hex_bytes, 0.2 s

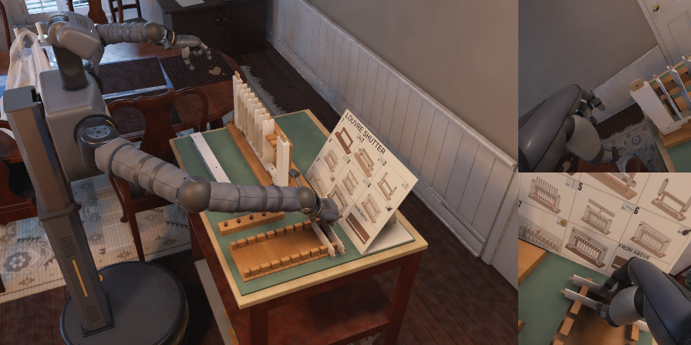R 177 1108 1142, -15 94 31, 93 3 36, 5, tips 15 32 124, 16 62 125, 6 44 74, -10 40 66, -21 40 59. L -237 866 1766, 31 94 15, -84 35 -41, 43, tips 15 -7 124, 15 -86 125, 6 -43 74, -10 -40 66, -22 -39 59. Base. Camera 1191, -1 63 78, 100 1 0

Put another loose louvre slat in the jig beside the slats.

800800800800800800F1F8008008008008008008008008008008008008008008008008008008008008008CF800800800800800800800800800800800800800800800800800800
